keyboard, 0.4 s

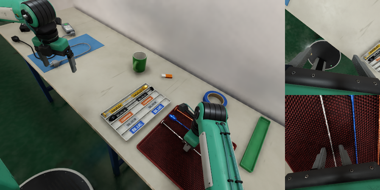R 228 589 269, -1 100 0, 71 0 70, 34. L -305 432 516, -1 100 0, 97 1 -22, 110. Camera 614, 5 75 66, 100 -7 0

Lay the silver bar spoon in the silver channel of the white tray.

R> a1 f1 s1 x34
